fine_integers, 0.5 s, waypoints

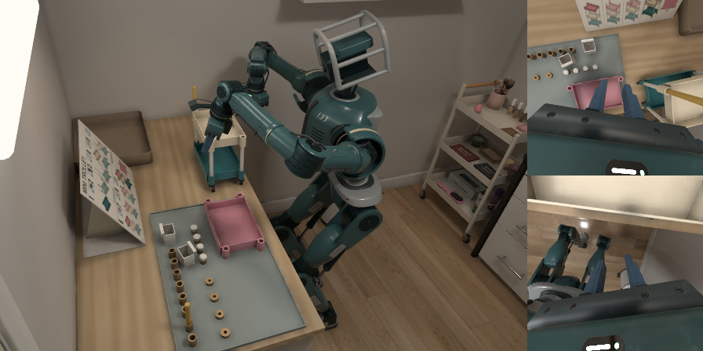R 302 -197 223, 1 0 -100, 48 -88 0, 34. L 517 122 320, 33 -10 -94, -25 -97 1, 28. Base. Camera 604 1200 1049, -20 -76 -61, -98 20 7
30229,-19683,22255,-30412,-7836,-179,3414,51698,12249,31951,30137,-3777,5328,2790,0,0,0

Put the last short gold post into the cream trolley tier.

30235,-19683,22254,-30422,-7839,-170,3414,55707,30965,25706,30991,1424,5424,2790,-16,-13,-4
